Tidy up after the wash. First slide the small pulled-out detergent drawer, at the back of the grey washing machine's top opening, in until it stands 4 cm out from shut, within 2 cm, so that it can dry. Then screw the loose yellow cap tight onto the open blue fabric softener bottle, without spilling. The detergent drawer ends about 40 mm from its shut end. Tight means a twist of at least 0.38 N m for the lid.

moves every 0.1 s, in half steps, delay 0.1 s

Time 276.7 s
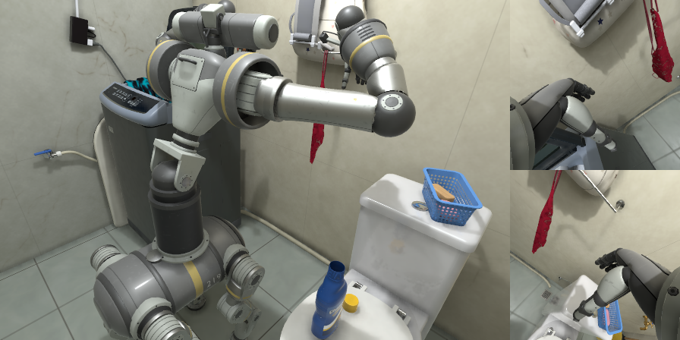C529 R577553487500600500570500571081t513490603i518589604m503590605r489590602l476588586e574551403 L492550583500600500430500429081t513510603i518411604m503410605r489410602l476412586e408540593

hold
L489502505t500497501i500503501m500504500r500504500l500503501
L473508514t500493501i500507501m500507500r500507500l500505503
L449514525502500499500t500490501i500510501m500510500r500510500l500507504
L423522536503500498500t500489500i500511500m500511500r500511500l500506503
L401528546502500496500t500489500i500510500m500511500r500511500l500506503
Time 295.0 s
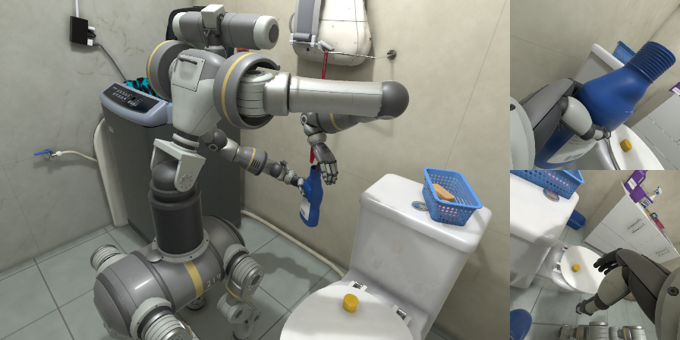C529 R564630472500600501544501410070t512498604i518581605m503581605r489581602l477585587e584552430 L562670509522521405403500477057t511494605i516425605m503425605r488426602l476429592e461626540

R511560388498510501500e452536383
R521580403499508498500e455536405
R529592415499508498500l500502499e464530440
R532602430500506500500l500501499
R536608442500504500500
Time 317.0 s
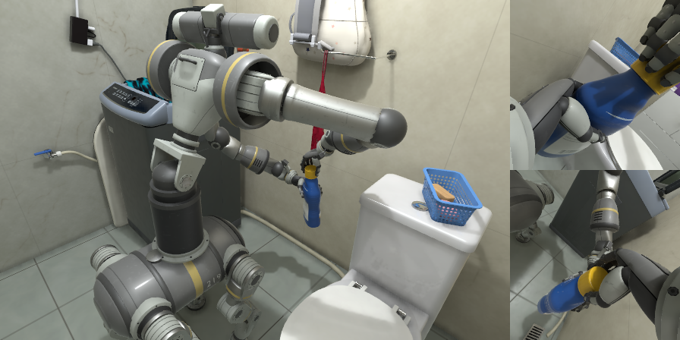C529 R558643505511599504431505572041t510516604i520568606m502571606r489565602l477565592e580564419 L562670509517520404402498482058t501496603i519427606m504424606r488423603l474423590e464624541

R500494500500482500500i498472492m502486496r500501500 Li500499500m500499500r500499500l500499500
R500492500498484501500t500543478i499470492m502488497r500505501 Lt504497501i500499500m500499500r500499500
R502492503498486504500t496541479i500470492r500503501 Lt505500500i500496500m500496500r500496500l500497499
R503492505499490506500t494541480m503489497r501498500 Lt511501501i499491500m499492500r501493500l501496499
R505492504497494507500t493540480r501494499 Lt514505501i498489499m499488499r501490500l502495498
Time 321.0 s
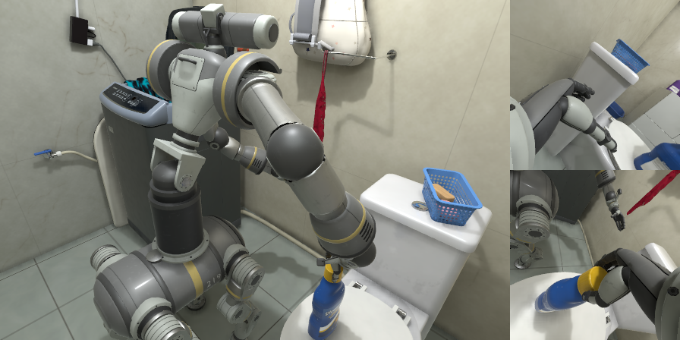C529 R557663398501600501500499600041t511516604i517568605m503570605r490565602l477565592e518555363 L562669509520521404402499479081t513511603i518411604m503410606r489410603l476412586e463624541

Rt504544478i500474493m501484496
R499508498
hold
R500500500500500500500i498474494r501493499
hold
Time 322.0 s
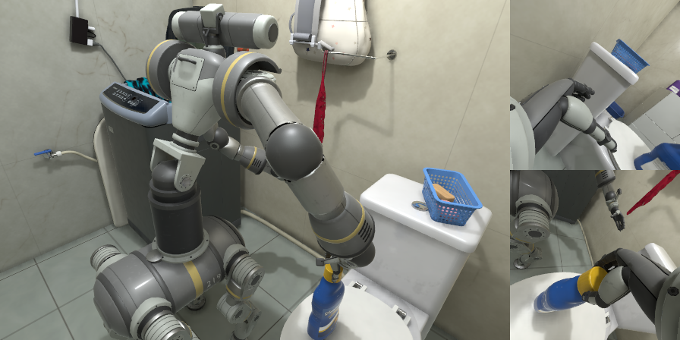C529 R557663398501600501500499600041t511516604i517568605m502570605r489564602l477565592e518555363 L562670509520520404402499480081t513511603i518411604m503410606r489410603l477412586e463624541

hold
Rt505545478 L500500500
Rt502527492i499485498m501492499r500496500
Rt500503500i500499500m500499500r500499500
Rt499500500i500501500m500501500r500501500l500501500
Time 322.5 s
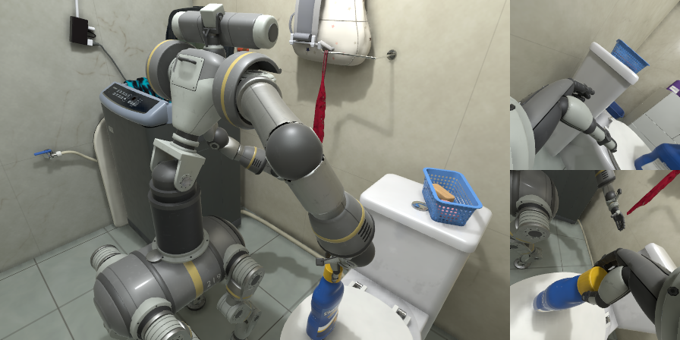C529 R557663398501600501500499600042t512515604i517569605m502570605r489564602l477565592e518555363 L562669509520520404402499480081t513511603i518411604m503410606r489410603l477412586e463624541

Rt499500500
Rt499501500i500501500m500501500r500502500l500502500
Rt499500499i500501500m500501500r500502500l500502500
Rt499497499i500504500m500504500r500505500l500505500
Rt499493499i500509500m500508500r500508500l500507500
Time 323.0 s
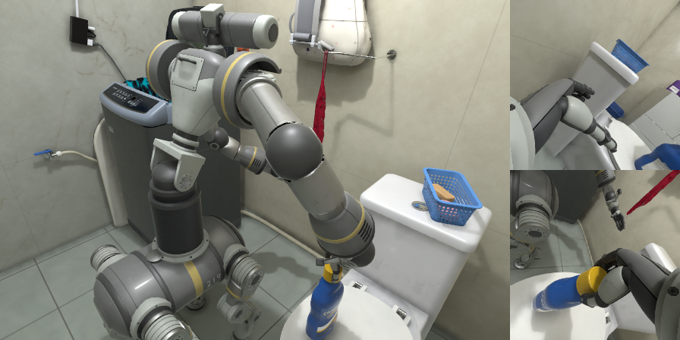C529 R557663398501600501500499600047t512512604i518571605m502572605r489567602l476567592e518555363 L562670509520520404402499480081t513511603i518411604m503410606r489410603l477412586e463624541

Rt500487499i500512499m501510500r500510500l500509499
Rt500492500i500507500m501507500r500507500
Rt501497501i500501500m501502500r500502500
Ri500497501m500499500
Ri500496500m500498500
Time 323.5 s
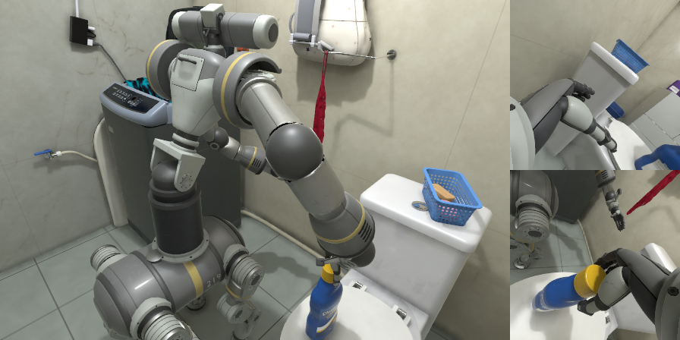C529 R557663399501600501500499600067t512502604i518581605m503581605r489576602l476576591e518555363 L562670509520521404402499479081t513511603i518411604m503410606r489410603l476412586e463624541

Rt500501500i500496500m500497500
Rt500501500i500497500m500497500
Ri500498500m500497500
Rm500497500
Ri500499500
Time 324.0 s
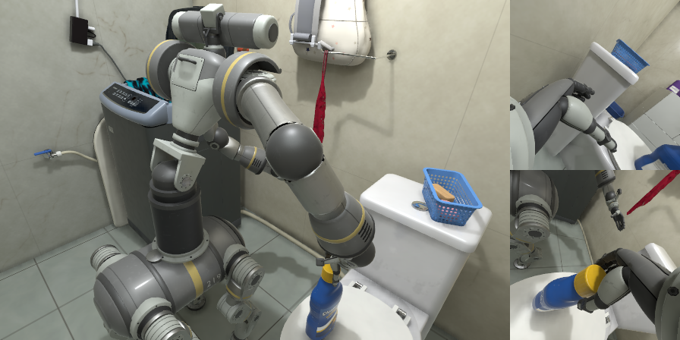C529 R557663398501600501500499600061t513503605i518576605m503578605r489576602l476577591e518555363 L562670509520521404402499479081t513511603i518411604m503410606r489410603l477412586e463624541

R500496500t500496500i500504500m500503500r500505500l500504499
R500488500t500492500i500508500m500507500r500508500l500507497
R502470499499500503500t500489499i500508500m500510500r500509500l500508496
R502446499t500490499i500510499m500511500r500509500l500508496
R508430502m500507500r500507500
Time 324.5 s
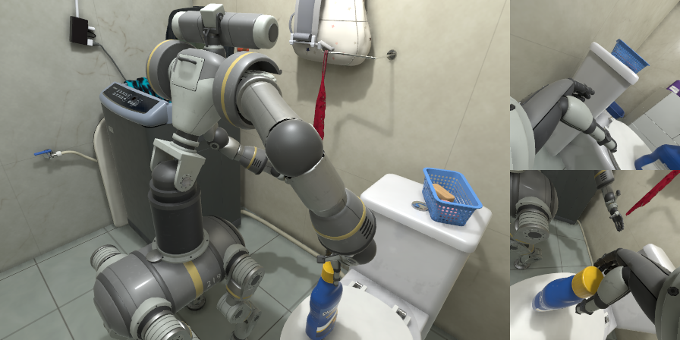C529 R557660398500600500500500600074t513496604i518583605m503582605r489583602l476582589e518552363 L562670509520521404402499479081t513511603i518411604m503410606r489410603l477412586e463624541

R523422501l500502499e489446502
R534424501498500501500l500501500e493454504
R539432500
R536446500
R527464501
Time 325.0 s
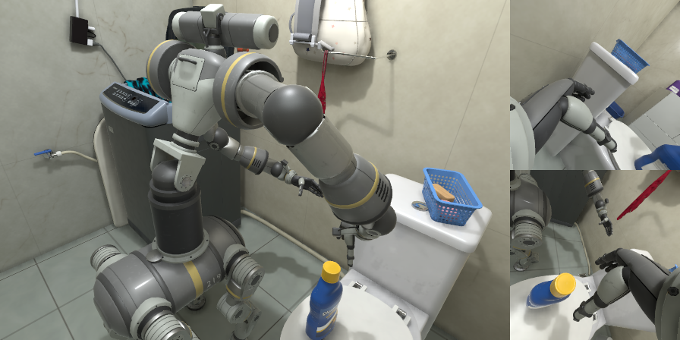C529 R564640398499600499500501600081t512490603i518589604m503589605r489590602l476587586e517538364 L562669509520520404402499480081t513511603i518411604m503410606r489410603l476412586e463624541

R516480502
R506492501
R502498499
hold
hold
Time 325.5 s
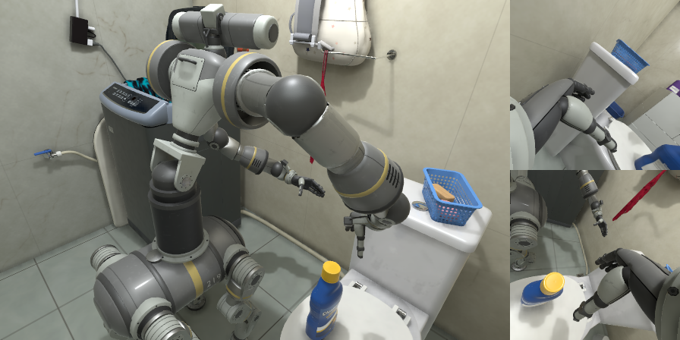C529 R568634398499600500500500600081t512490603i518589604m503589605r489590602l476587586e517536365 L562669509520521404402499479081t513511603i518411604m503410606r489410603l476412586e463624541

hold
hold
hold
hold
hold
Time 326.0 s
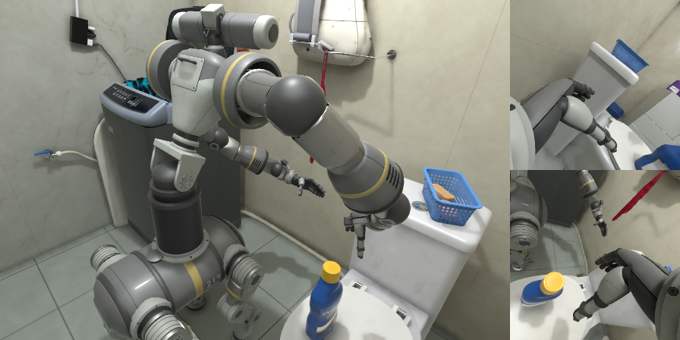C529 R568634398499600500500500600081t512490603i518589604m503589605r489590602l476587586e517536365 L562669509520521404402499479081t513511603i518411604m503410606r489410603l476412586e463624541

hold
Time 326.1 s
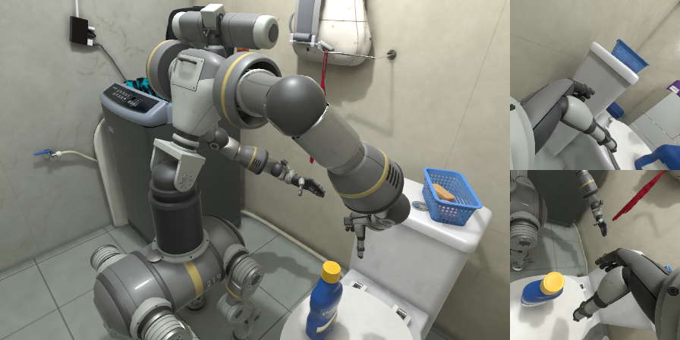C529 R568634398499600500500500600081t512490603i518589604m503589605r489590602l476587586e517536365 L562670509520521404402499479081t513511603i518411604m503410606r489410603l477412586e463624541

hold
hold
hold
hold
hold
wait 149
done
